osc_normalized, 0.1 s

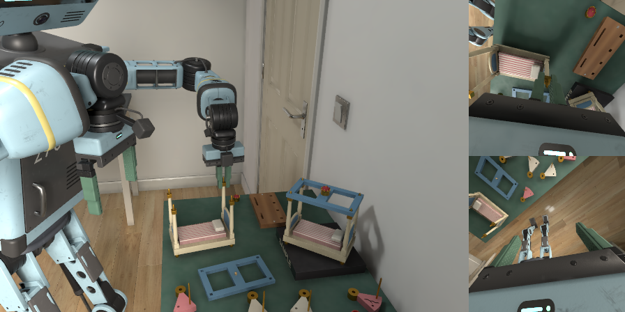R 362 -203 1160, 0 -1 -100, 0 -100 1, 110. L 453 198 967, 0 1 -100, 85 52 0, 12. Base. Camera 707 -703 1496, -22 88 -43, 97 24 1

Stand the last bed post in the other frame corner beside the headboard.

[0.000, 0.000, 0.000, 0.000, 0.000, 0.000, -1.00, -0.001, 0.000, -0.008, 0.000, 0.000, 0.000, 0.88, 0.000, 0.000, 0.000]
